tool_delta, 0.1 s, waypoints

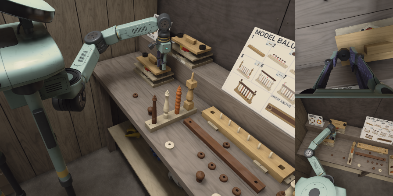R 83 642 1137, 0 100 0, -34 0 94, 32. Base. Camera 763, 0 61 79, 100 0 0

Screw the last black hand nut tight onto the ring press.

R500499500500500500512 B499500500
